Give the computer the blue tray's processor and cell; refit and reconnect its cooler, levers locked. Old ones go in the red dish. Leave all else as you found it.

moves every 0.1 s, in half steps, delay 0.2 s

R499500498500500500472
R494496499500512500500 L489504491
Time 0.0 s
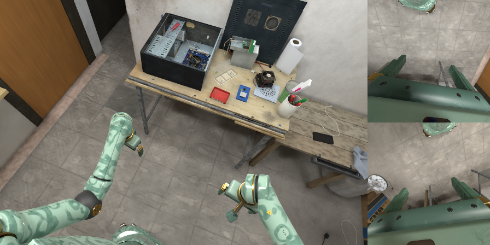C561 R561696276500600500415500552110e578635206 L456726336499600500414499551110e433693272

R490492500502532499500 L469510475e480518475
R480486499502554499500 L448518460e460532462
R472482498502574499500 L434524450e441538456
R468480500504586499500 L428528445e433538449
R470480499504588499500 L425530444e434530443
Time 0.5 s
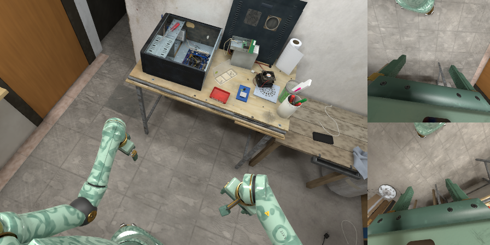C561 R557694276501600501440500580082e578636206 L446729329499600500414499551110e425699264

R470482499504588499500 L424530443e436524439
R470484499506590501500 L426530442
R468484500507590500500 L426530442
R468484500508590502500 L425530444
R470484502510590500500 L425530444e404500445
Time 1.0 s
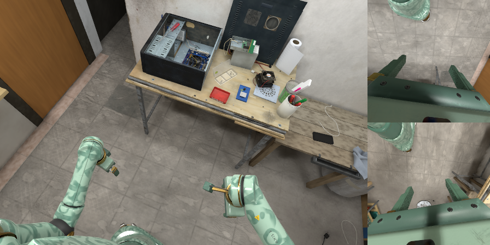C561 R549689276504600505519494598082e577639208 L426738313499600500414499551110e406705248

R471486500511590502500 L427530443e397492445
R470488502513590501500e494512509 L426528442e404484442
R470488499514588503500e497498509 L427528443e416476439
R471486500517588503500e498488508 L427530443e423470437
R471488500519588504500e498488511 L427530443499502498500e430464437
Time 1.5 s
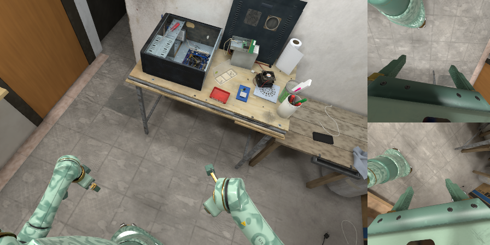C561 R542686276508599511581487557082e575642210 L408745299499600500414499551110e386704235

R470490502521588505500e498482511 L425528444e437458437
R471488503523588506500e497476517 L427528443
R472488502525586507500e497474517 L436524452
R474488501525584507500e495470521 L451518464
R478490500522572507500e491468523 L470512477
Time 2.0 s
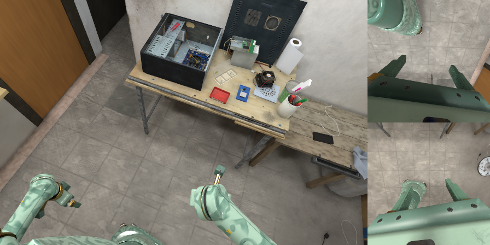C561 R533682277517596522595490470082e575637214 L387753283500600500415500552110e366692215

R486494500515552504500e492466520 L488506489
R491496501509532503500e495476513
hold
hold
hold
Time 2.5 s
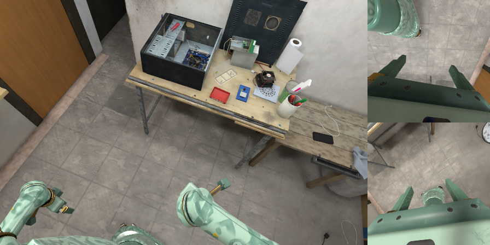C561 R530681277523594526574500433082e573630218 L383755280499600500415500552110e364689212

hold
B502500500
B504500501
B505501502
B506501502
R499498498 B508501503
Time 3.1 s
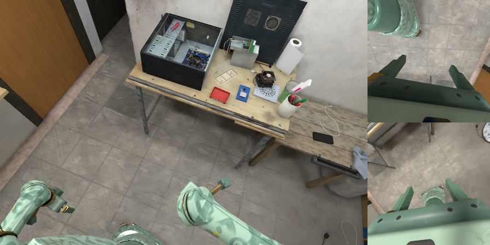C561 R530680278523594526574500433082e574630219 L384755281499600500414499552110e365689212

B510501503
B512501503
B514502504
B515502505
B517502505
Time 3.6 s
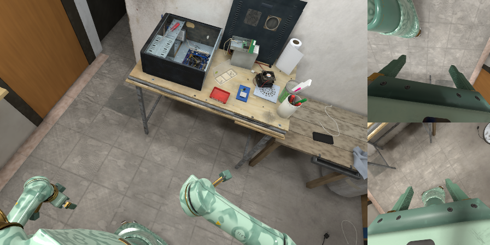C561 R531680283523594526575500434082e576630224 L385755285499600500414499551110e366689216

B518502506
B519502506
B521503506
B523503507
B524503508
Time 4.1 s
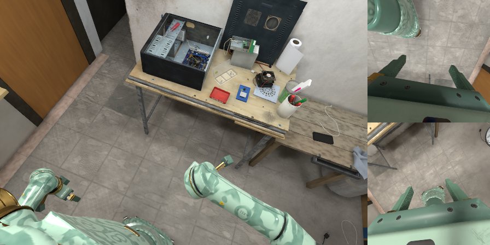C561 R534680294522594526576500436082e579630235 L387755292499600500413499549110e370689223

B525503508
B526503508
B528503508
R500500500 B529504509
B530504509
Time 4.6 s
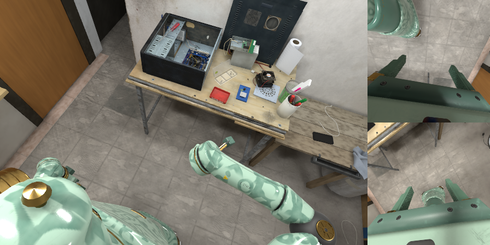C561 R537680309521594527578500438082e583630251 L390755303499600500411499546110e375689233

B531504509
B532504510
B533504510
B534504510
B534504511
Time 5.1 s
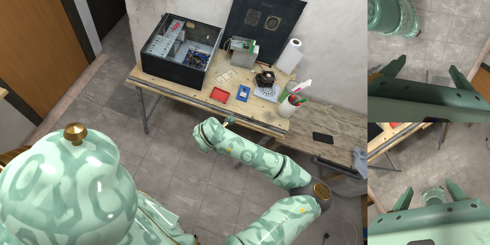C561 R540680328520594528581500441082e588630271 L394755316499600500410499543110e381689245

B535505511
B536505511
B537504511
B537504511
B537505512
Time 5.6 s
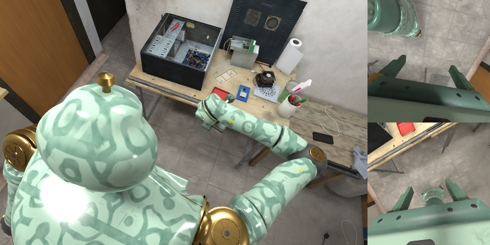C561 R542680349519594528583500444082e593630294 L397755332499600500408500540110e387689260

B538505512
B538505512
B538505512
B538505512
B539505511
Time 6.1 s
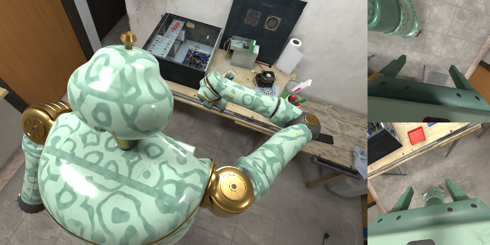C561 R544680372518594529585500448082e597630319 L399755348499600500407500535110e392689276

B539505511
B538505512
B538505512
B537504512
B537504512
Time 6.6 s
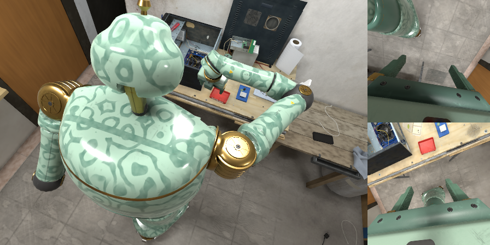C561 R545680395517594530587500452082e600630345 L402755365499600500405500531110e398689293

B537505511
B537505511
B536504511
B535504511
B534505510
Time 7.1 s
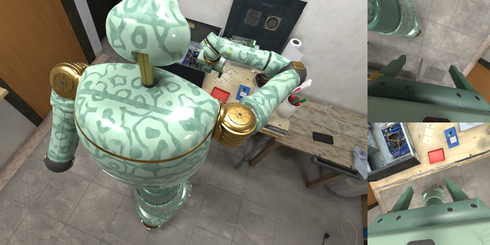C561 R545680418515594531589500455082e602630370 L403755382499600500404500527110e402689309

B534505510
B533504510
B532504510
B532504510
B531503510
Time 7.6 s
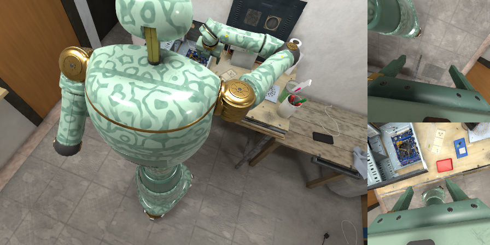C561 R543680440514594531591500459082e603630397 L403755398499600499403500523110e406689327

B529503509
B527504508
B526504508
B525503508
B525503507
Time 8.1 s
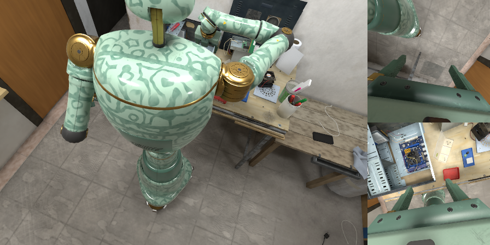C561 R542680456513594532592500462082e603630413 L403755410499600499402499520110e408689338

B523503507
B521502507
B520502506
B518502505
B517502505
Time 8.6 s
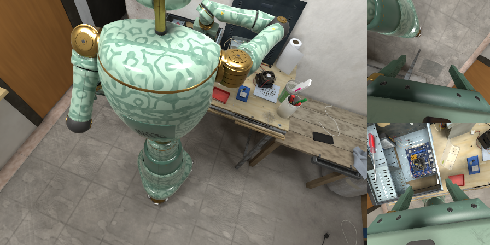C561 R541680470512594532593500464082e603630429 L403755420499600499402500517110e410689348

B515502505
B513502504
B512502504
B511501503
B509501503
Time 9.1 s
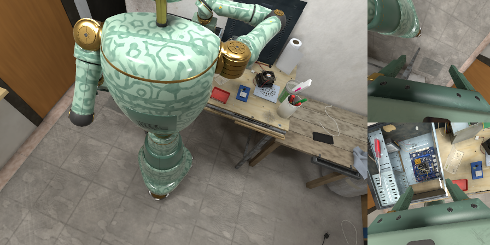C561 R539680479512594532594500466082e602630440 L403755427499600499401500516110e410689355

B507501502
B505501502
B504500501
hold
hold
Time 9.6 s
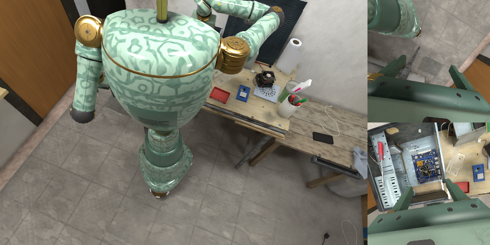C561 R538680483511594532594500467082e601630445 L402755430499600499401500515110e411689359

hold
hold
hold
hold
hold
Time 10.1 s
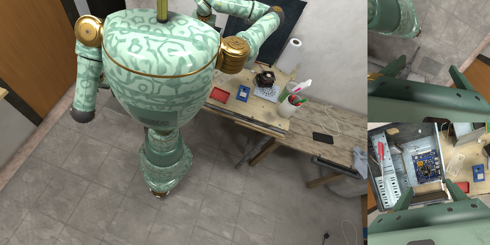C561 R539680484511594532594500467082e602630446 L402755430499600499401500515110e411689360

R500504500 L500504500
R500514500e501512502 L499514498e478506500
R500530500e501526502 L499530498e463516499
R500544500e502540503 L502544499e460524501
R500552500e501546504 L502552499e465528505
R500554500e501548504 L502554499e468530507
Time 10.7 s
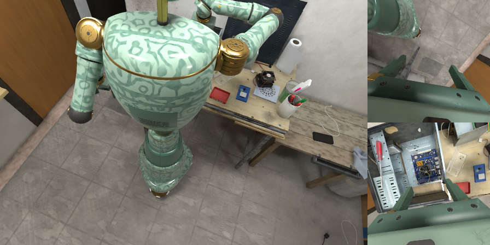C561 R539684484511594532594500467082e602633446 L402758430499600499401499515110e407690360

R500548500e501544504 L500548500e473530506
R499542498e501542504 L499542498e475528505
R499540498e501540504 L499540498e475528505
R502544499e502542506 L502542499499500498500e470526509
R502540499e502540506 L502540499e466524511
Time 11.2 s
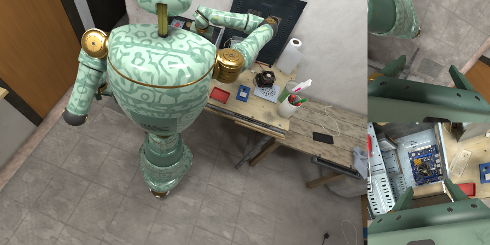C561 R539698484511594532594500467082e602645447 L402772430499600500401499515110e399698361

R500530500e502534506 L500530500e464518511
L500514500e465502509
Le478494508
hold
hold
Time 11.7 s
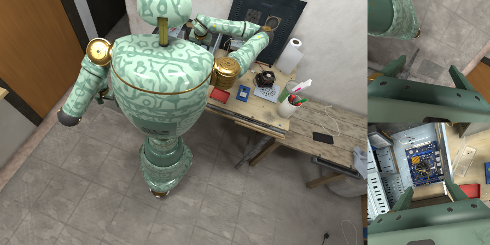C561 R539706484511594532594500467082e602654449 L402780430500600499401500515110e390703363

hold
R498520504502500499500
R494542509506500498500
R490566517509500496500e485518513
R487582523512500496500e475508520
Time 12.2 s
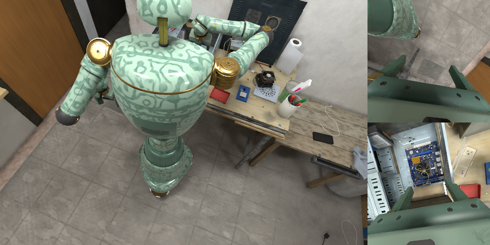C561 R538708484511594533594500467082e602655449 L402780430500600500401500515110e389702363

R487586523512500496500e470502523
R488582521512500496500e462502526
R490564517509500496500e467500523
R492544510506498498500e477498516
R496522505e488498508
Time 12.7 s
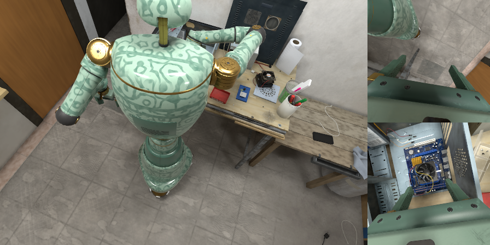C561 R535728489515590542594500467082e595658454 L402780430500600500401500515110e389703363

hold
R500500500
hold
hold
hold
hold
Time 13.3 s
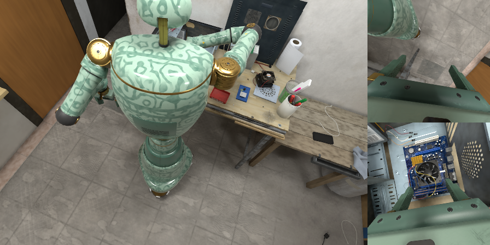C561 R534735491515588544595500468082e591658456 L402780430500600500401500515110e389703363

hold
R504520509
R509542520
R510546522
R508538519
R504522509
hold
R500500500
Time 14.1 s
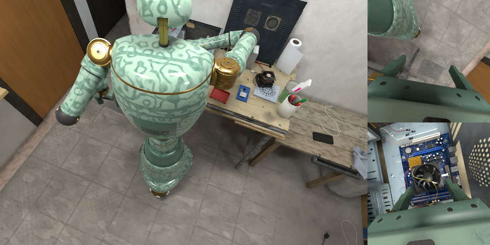C561 R536744496515589544595500467082e591664456 L402780430500600500401500515110e389703363

R500500500502500499460
R500500500502500499460
R500498500500500500460
R500498500501500502490
R500498500501500502490
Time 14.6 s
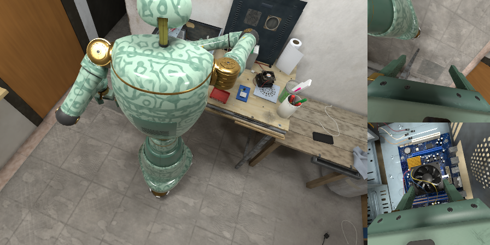C561 R536745496516588544595499467069e591665456 L402780430500600500401500515110e389703363

R500498500500500500490
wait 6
R500496500
hold
hold
hold
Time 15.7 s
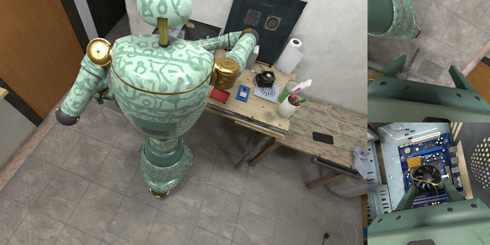C561 R536744496516588544595499467069e591665456 L402780430500600499401500515110e389703363

hold
R499480498
R499464498
R500472500
R500490500
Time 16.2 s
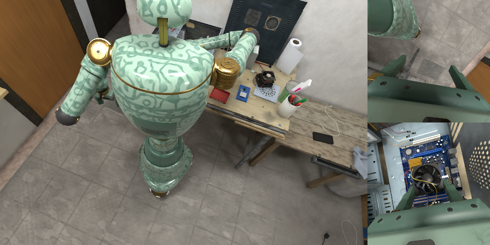C561 R536741496516588545595500467069e591663456 L402780430500600499401500515110e389703363

hold
hold
R490500500500482500500
R480502499500460500500
R472504498500442500500e516496489
R466504497499430503500e521492485
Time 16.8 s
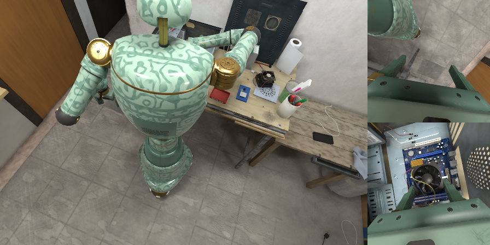C561 R535739496513588545596500472069e592661456 L402780430500600499401500515110e389703363

R461504500499426503500e520494486
R458504499500426500500e514490493
R457504501500424500500e506486498
R452504501498424501500e496480505
R452502504498424501500e479478515
